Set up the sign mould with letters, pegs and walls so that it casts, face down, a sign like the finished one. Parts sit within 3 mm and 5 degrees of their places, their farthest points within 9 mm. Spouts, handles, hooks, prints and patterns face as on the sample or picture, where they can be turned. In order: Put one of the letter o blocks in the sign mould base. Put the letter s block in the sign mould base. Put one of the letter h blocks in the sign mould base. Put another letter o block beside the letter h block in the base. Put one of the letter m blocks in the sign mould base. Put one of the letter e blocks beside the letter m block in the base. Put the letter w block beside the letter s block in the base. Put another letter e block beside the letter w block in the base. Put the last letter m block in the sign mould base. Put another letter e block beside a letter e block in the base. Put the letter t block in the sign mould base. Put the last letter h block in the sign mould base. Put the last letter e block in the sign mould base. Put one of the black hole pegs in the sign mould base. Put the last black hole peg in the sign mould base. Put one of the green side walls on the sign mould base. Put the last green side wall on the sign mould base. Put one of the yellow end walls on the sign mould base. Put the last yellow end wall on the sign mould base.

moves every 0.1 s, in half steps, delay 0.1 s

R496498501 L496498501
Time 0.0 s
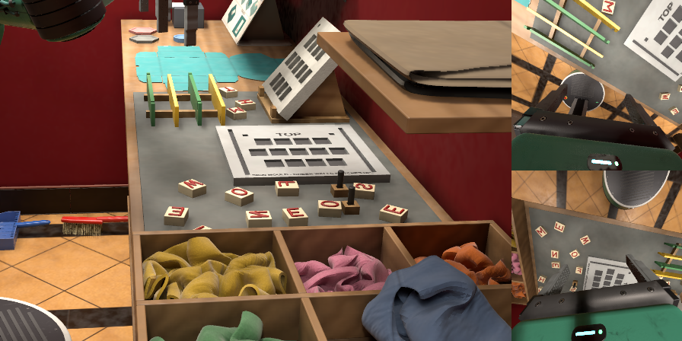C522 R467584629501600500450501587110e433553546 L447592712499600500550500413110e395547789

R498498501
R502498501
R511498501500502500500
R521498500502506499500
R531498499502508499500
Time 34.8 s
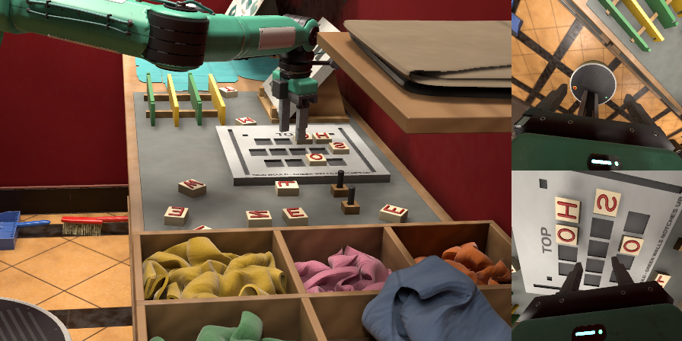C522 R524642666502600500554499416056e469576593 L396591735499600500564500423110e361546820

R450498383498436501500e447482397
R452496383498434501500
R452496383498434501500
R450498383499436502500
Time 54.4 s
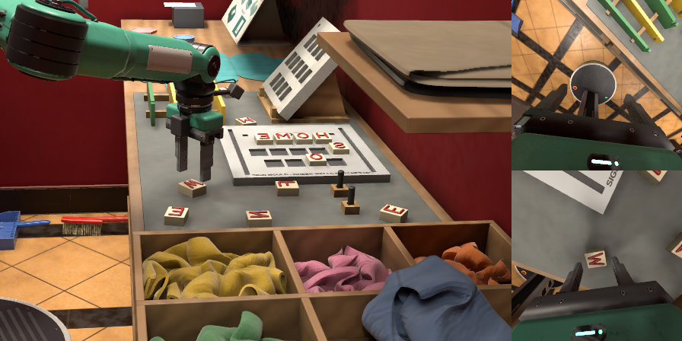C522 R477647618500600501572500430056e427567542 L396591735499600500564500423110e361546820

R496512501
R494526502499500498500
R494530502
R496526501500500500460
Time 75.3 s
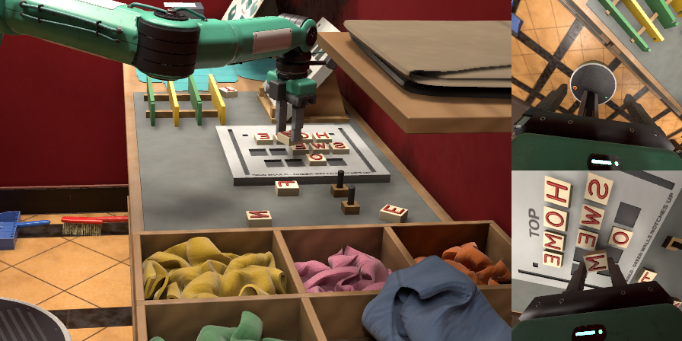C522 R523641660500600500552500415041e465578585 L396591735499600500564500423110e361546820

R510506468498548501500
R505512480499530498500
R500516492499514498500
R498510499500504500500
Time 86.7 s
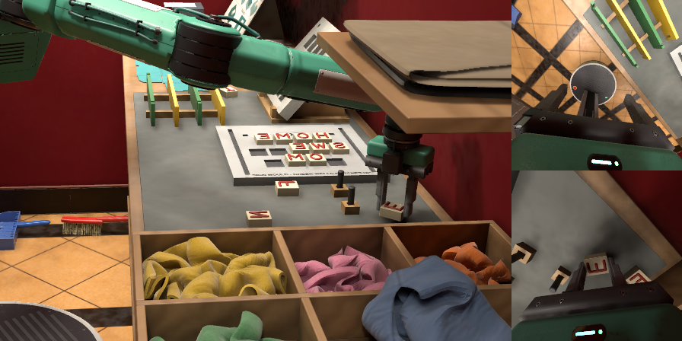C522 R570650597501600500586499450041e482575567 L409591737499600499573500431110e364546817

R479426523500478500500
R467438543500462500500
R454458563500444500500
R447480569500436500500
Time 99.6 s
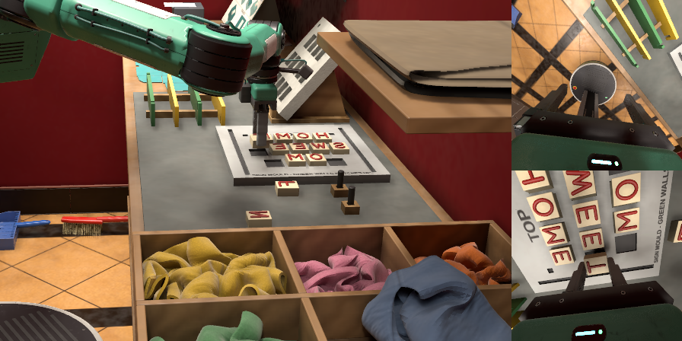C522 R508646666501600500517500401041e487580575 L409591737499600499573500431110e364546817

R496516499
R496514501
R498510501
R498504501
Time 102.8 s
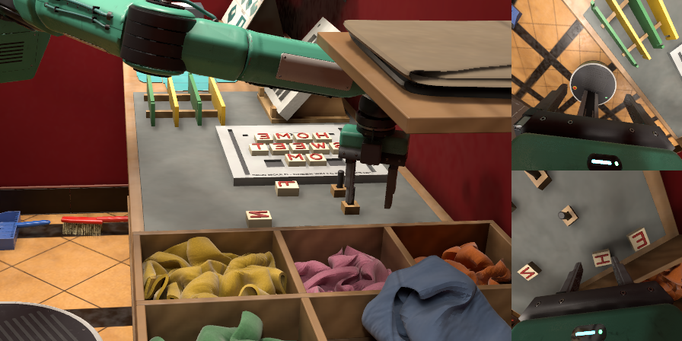C522 R555643576500600501597500475056e466566550 L409591737499600499573500431110e364546817

R502524493
R498512499
hold
hold
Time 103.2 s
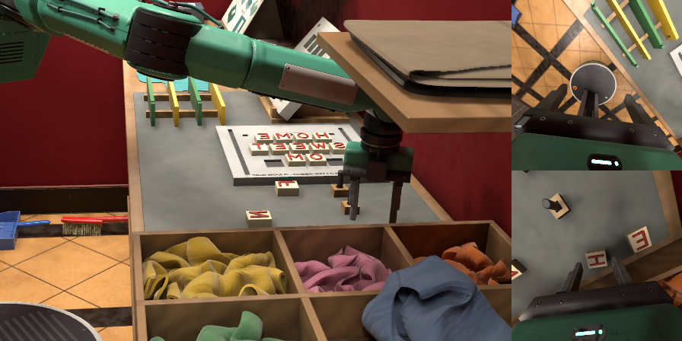C522 R556648574500600500598500479056e468568551 L409591737499600499573500431110e364546817

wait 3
R499496502
hold
R499496502
hold
hold
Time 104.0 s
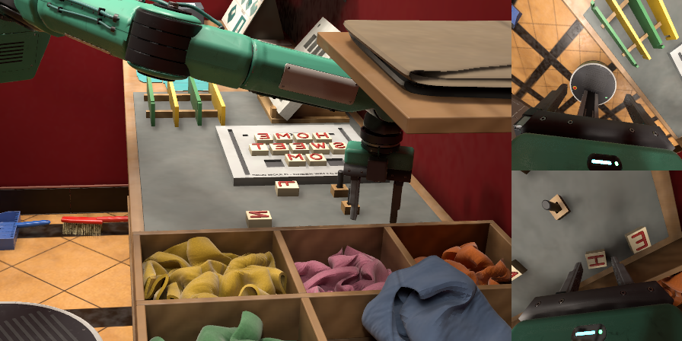C522 R557648575501600500598500479056e468568551 L409591737499600499573500431110e364546817

R496510499
R495524497
R495530497
R496526499500500500460
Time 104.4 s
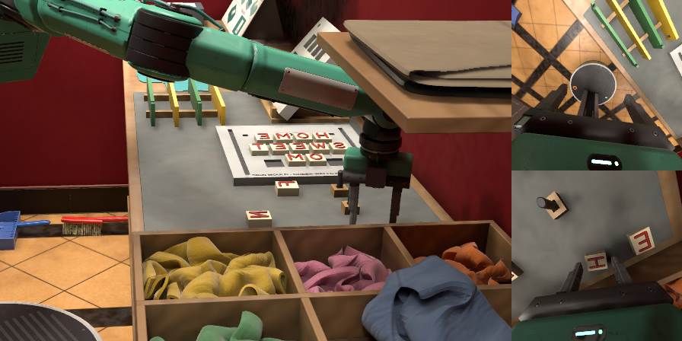C522 R556651574501600500598500479056e468569552 L409591737499600499573500431110e364546817

R496514501500500500460
R496502501500500500460
R498500501500500500490
R498496501500500500490
R498478499500500500490
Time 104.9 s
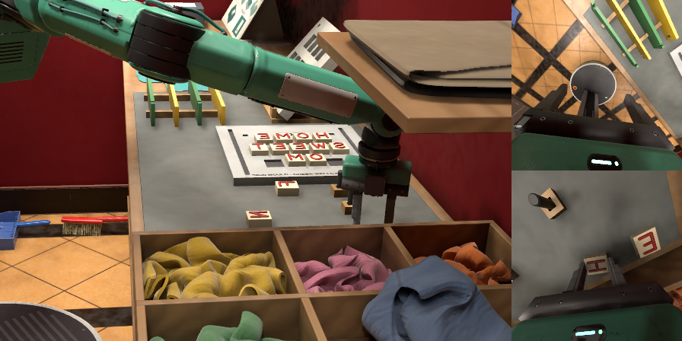C522 R556654574500600500598500479041e469570552 L409591737499600499573500431110e364546817

R498456501
R495436510500504500500
R493430525500510500500
R492440552500522500500
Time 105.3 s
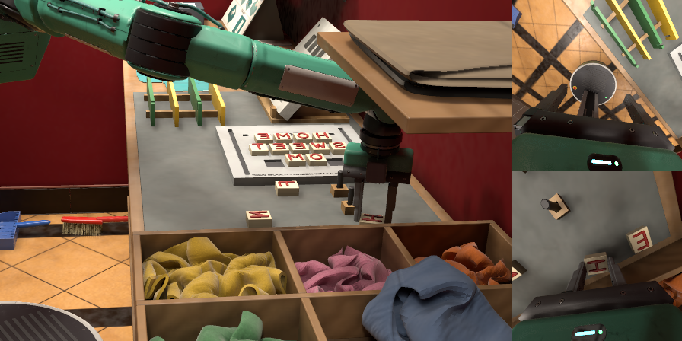C522 R556646575500600501598500478041e468568551 L409591737499600500573500431110e364546817

R492456579500534500500
R490476603500542500500
R488490616500548500500
R485496621500550500500
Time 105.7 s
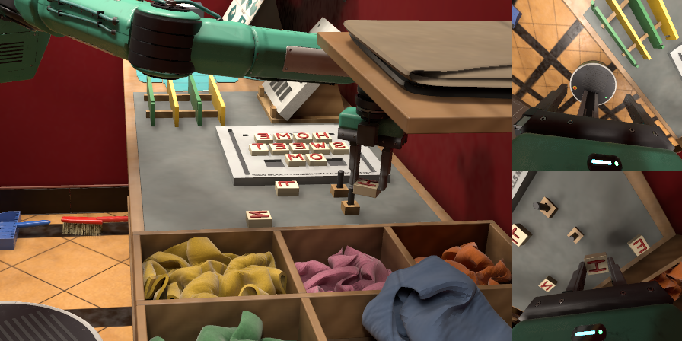C522 R555637590500600500590500456041e469568552 L409591737499600499573500432110e364546817

R485498621500550500500
R487498620502550499500
R487498620502550499500e542522550
R485498621502552499500
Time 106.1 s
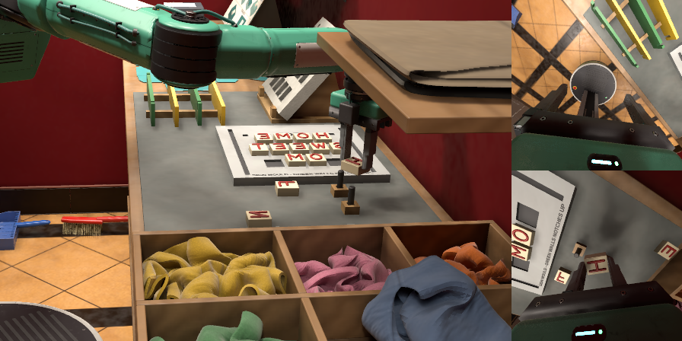C522 R552637620500600501564500423041e479575563 L409591737499600500573500431110e364546817

R485496621500550500500
R486500618501550502500
R488506610500546500500
R490522588500536500500
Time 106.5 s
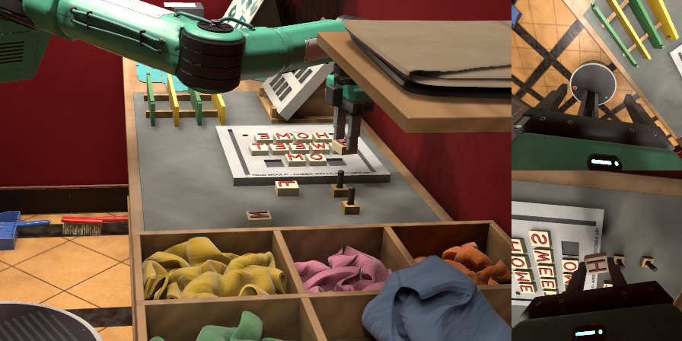C522 R550637642500600500536500407041e486579573 L409591737499600500573500431110e364546817

R492534560502526499500
R494532531502514499500
R496524509
R496512499
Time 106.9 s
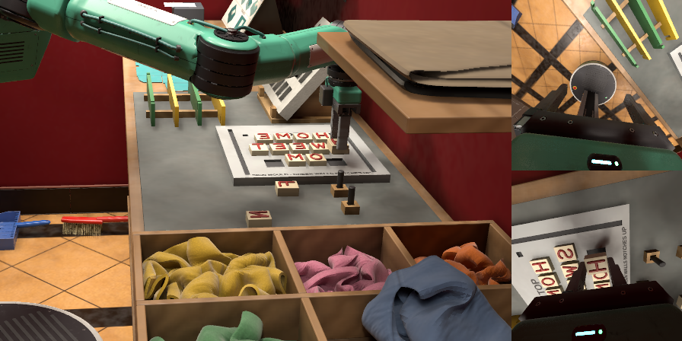C522 R549643656500600501517501401041e490584582 L409591737499600499573500431110e364546817

hold
R498496501
hold
R498496501500502500500
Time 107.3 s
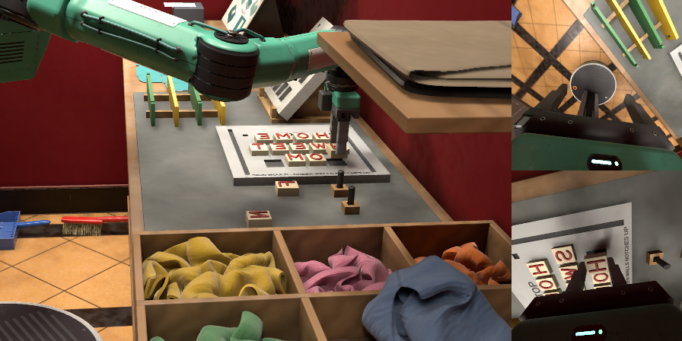C522 R548645656500600501517501401041e490584582 L409591737499600499573500431110e364546817

hold
hold
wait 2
R498508499
R499516496498498499500
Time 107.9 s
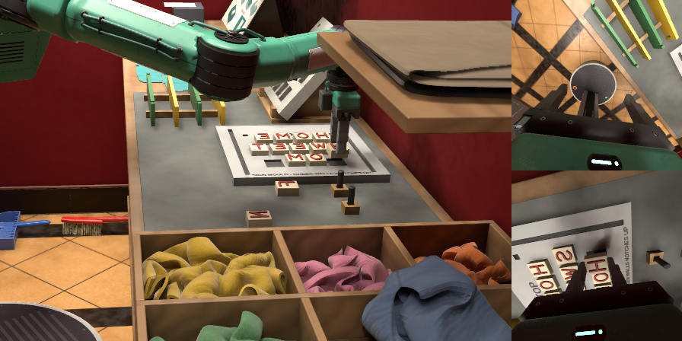C522 R548645656500600501516501401041e490584582 L409591737499600499573500431110e364546817

R498518499
R498514501
R498512499
R496510499
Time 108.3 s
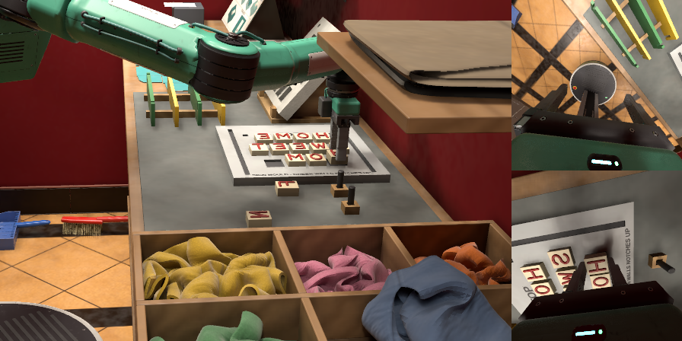C522 R549649656500600500517500401041e490585583 L409591737499600499573500431110e364546817

R498508499
R498502501
hold
hold
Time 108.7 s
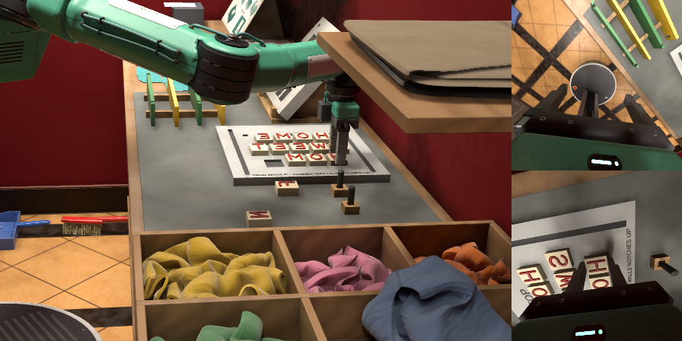C522 R549650656500600500517500401041e490586583 L409591737499600499573500431110e364546817

R498498501
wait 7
R498498501500500500515
hold
hold
hold
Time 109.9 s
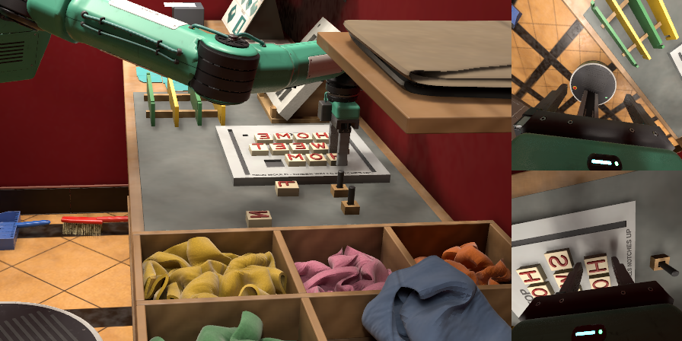C522 R549651656500600500517500401056e490586583 L409591737499600499573500431110e364546817

R496490499
R498470501
R498446501
R496428501
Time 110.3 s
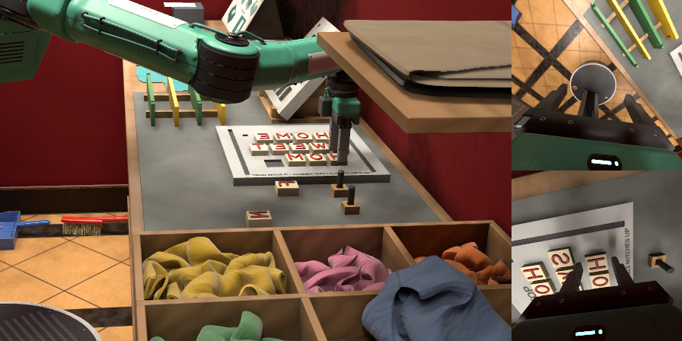C522 R549647656500600500517500401056e490585583 L409591737499600499573500431110e364546817

R496416501
R492412500
R480416497500500500524
R450428492
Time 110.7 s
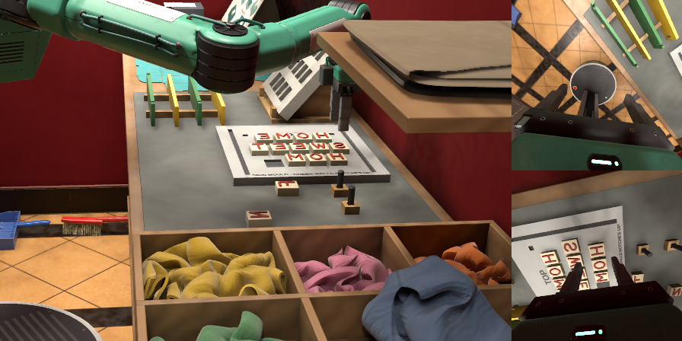C522 R548629656501600500517500401057e490581581 L409591737499600499573500431110e364546817

R415446485
R393466481
R380480481500500500500
R376488480
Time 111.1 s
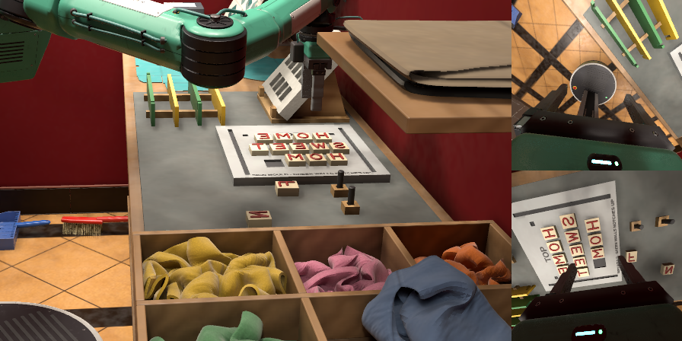C522 R530620653501600500517500401080e485576572 L409591737499600499573500431110e364546817

R376488482
R380488482
R391490484
R415492487
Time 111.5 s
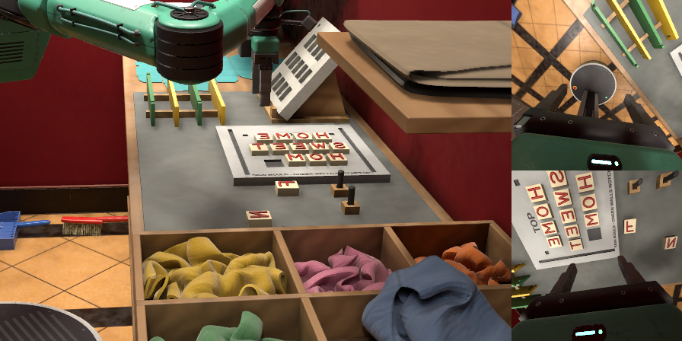C522 R504617648501600500517500401080e477571560 L409591737499600499573500431110e364546817

R443494489
R472498496
hold
hold
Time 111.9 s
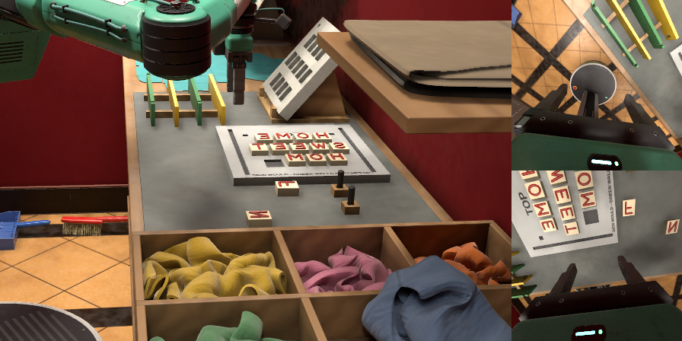C522 R494617647501600500517500401080e473569556 L409591737499600499573500431110e364546817

R496498501
hold
B501499503
B502498505
